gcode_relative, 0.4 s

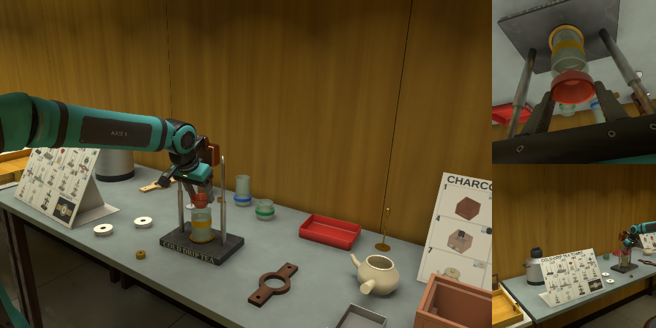R 578 -128 164, 44 -7 -90, 16 99 0, 59. Base. Camera -334 -632 610, 88 35 -32, 37 -93 1

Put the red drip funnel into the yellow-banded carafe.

G91 G1 X0.2 Y-1.1 Z-7.6 A0.0 B0.0 C0.0 S48.9
